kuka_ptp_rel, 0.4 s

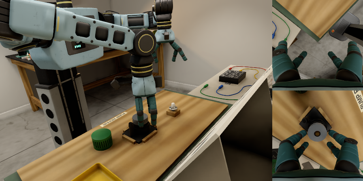R joints 105 41 -117 101 -82 71 115, 477 -172 65, 0 0 -100, -51 86 0, 55, tips 19 -35 131, 19 36 131, -19 35 131, -19 -35 131. L joints 84 47 -75 113 -90 101 -89, 428 154 158, 0 -1 -100, -91 -42 0, 112, tips 19 83 123, 19 -82 123, -19 -39 131, -19 38 131. Torso joints 667. Base. Camera 702 -604 346, -47 80 -37, 88 46 -10

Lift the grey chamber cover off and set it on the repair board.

R: PTP_REL {A1 -0.08, A2 0.44, A3 -0.05, A4 -0.21, A5 -0.07, A6 0.00, A7 11.09}
R: GRIP(54.7)
